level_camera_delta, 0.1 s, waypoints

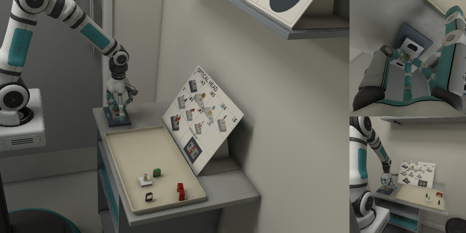R -165 876 1441, 1 100 10, -100 0 7, 25, tips 0 -21 146, 101 -33 138, 12 17 146, -12 17 146, -101 -33 139. Base. Camera 1808, 5 53 84, 100 -10 0

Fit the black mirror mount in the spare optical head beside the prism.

R523497432512547484502t500501499i511497491m501500500r499500500l488496490 B500501500
